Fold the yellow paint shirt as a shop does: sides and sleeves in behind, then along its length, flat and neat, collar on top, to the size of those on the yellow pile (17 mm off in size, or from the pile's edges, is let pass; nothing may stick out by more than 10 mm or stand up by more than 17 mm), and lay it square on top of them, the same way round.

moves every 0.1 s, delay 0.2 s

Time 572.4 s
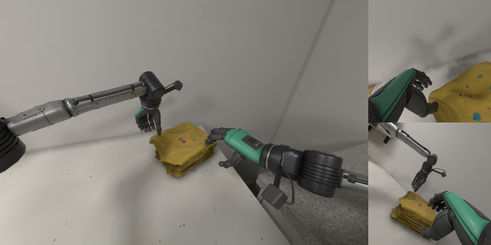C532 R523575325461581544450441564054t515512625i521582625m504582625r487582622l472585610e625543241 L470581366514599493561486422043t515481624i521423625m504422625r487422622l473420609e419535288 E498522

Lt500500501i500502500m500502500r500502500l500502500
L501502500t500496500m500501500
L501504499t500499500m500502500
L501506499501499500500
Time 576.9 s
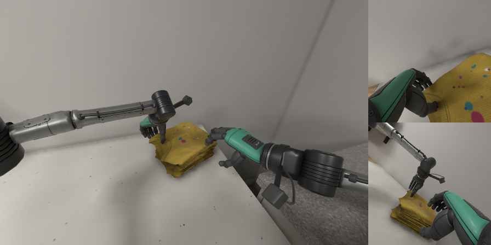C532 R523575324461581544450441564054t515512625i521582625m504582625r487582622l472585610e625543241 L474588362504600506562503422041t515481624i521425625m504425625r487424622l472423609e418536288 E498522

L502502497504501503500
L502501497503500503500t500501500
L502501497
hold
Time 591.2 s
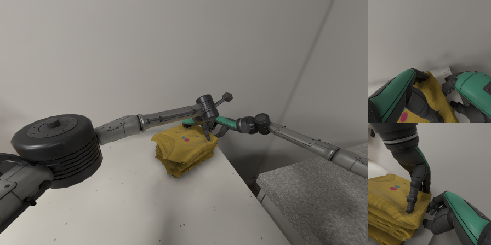C532 R529598376448585511444456571016t515531625i521562625m504562625r487563622l472564609e599556278 L517588376523595522554506416096t515512623i521394624m504394625r488393621l473399604e450541293 E498522

Ri500502501
R499501500500500501500 L502501500
L502499500500501499500
Ri501501501 L502497499
L501494499m500501500r500502501
R500500500i501499500 L501491500
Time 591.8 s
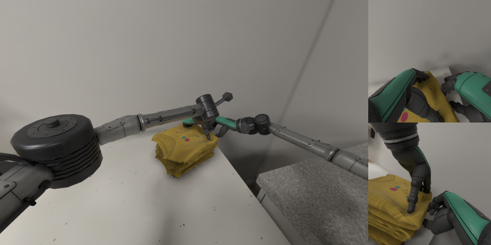C532 R529598376447584511445456571016t515531625i521563626m504562625r487563622l472564609e599557278 L517587375524595521553506415096t516512623i521394624m505394626r488393622l473399604e449541293 E498522

R502500501 L500488500t500500499r500501500
R504500503 L500487500t499500500m499500500r500499499
R506499505 L499486500m499499500
R506497505i499499500 L500486500t499501500
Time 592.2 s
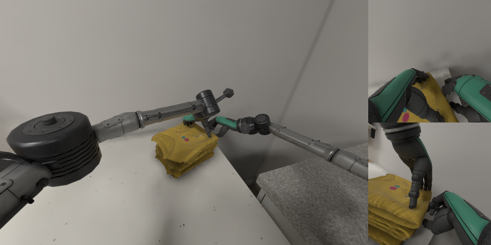C532 R529598376447584511445456571016t515531625i522562626m504562625r487563622l472564609e599557278 L517583375524595521553506415096t516512623i521394624m504395626r488395622l473398604e449539293 E498522

R506496504 L500487500r500499500
R505496503 L500492500e501493500
hold
hold
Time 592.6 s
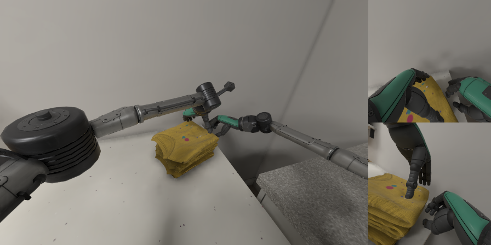C532 R532597378447584511445456571015t515531625i521562626m504562625r487563622l472564609e598557279 L517579375524595521553506415096t515512623i521394624m504394626r488393621l473398604e449537293 E498522

hold
L495494498499500501500t500498500i500501500r500502500l499498499
L490489496498500501500t500494502i499503501m500502500r500503500l499499500
L485484495497500501500t500498501i500502501
L484484495497500501500t500498501i500503501m500504500r500503500l500501501
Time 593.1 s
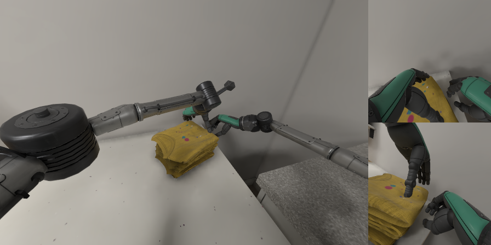C532 R532597378447584511445456571015t515531625i521562626m504562625r487563622l472564609e598557279 L516577375523595521553505415096t515511623i521395624m504394626r488394621l472398603e447535293 E498522

L481483495496499501500
L480484494496499501500t500498500r500503500
L478487493494500500500t500498501i500498500m500499500l500501500
L476490494493501500500t500494502i500499500m500501500r500503500l500501501
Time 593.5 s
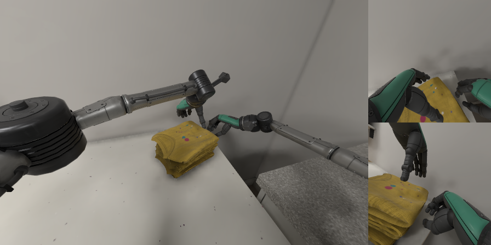C532 R532597378447584511445456571015t515531625i521562626m504562625r487563622l472564609e598557279 L509571373522596516554502416094t515508624i521400626m504398626r488398621l472399604e441532293 E498522

L474491494492501499500t500498500i500501500m500504500
L474492494491500498500t500498500i500499500m501500500r500502500l499500500e480494496
L474493494491500498500t500495501i500501501m500499500l500501500
L473494494490501499500t500499500i500503500m500504500r500503500l500501501
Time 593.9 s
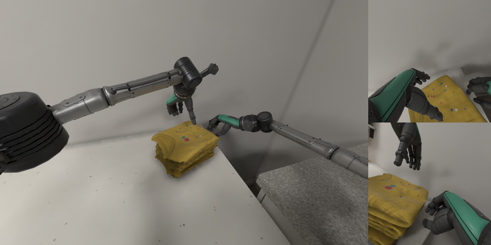C532 R532597378447584511445456571015t515531625i521562626m504562625r487563622l472564609e598557279 L498566369524597505553492416090t515505625i521400626m504400626r488401621l472401605e433531292 E498522

L474495494490501499500i500502500m500504500l500499500
L474496494491500498500i500502499m500504500r500503500l500502501
L476497495492500498500t500499499i500501498m500504500l500502501
L478498495492501499500i500502498m500504500r500503500l500503502
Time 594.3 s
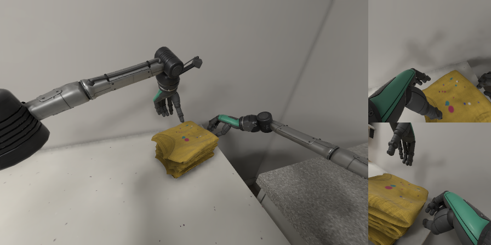C532 R532597378447584511445456571015t515531625i521562626m504562625r487563622l472564609e598557279 L489565367525597494552481417084t515503625i521405627m504402626r488404621l472401605e427530291 E498522

L480497496493501499500t500497500i500499498m500504500
L481498496493500499500t500496500i500500499m500504500r500503500l500502501
L483499497494500499500t500498500i500499500m500500499
L486500497495500499500t500494500i500503500m500501499
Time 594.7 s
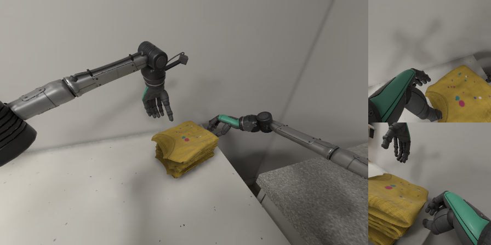C532 R532597378447584511445456571015t515531625i521562626m504562625r487563622l472564609e598557279 L480564365527595483551471419079t515500625i521407626m504407626r488407621l472406607e423530289 E498522

L492500498t499501500i500499500
Lt500497500i500502500m500502500
Lt500501500m500501501
Lt500497500i500501500
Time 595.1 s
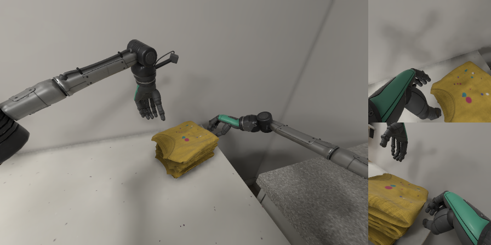C532 R532597378447584511445456571015t515531625i521562626m504562625r487563622l472564609e598557279 L475564364529593478550466421074t515497625i521408626m504409625r488408621l472407608e421531289 E498522

L500499499t500501500
L500499497502501502500
L501499494504502503500
L502499492506503504500e490496496
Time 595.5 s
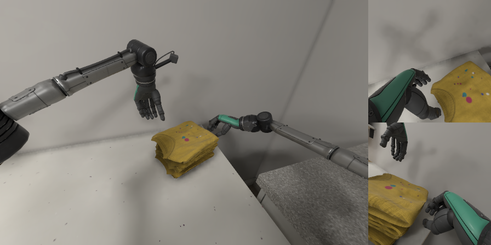C532 R532597378447584511445456571015t515531625i521562626m504562625r487563622l472564609e598557279 L475564364528593478551466421072t515496625i521409626m504409626r488408621l472407608e421531289 E498522

L503499490507504504500
L503499489508504505500
L503500488508504506500
L503500489509504506500
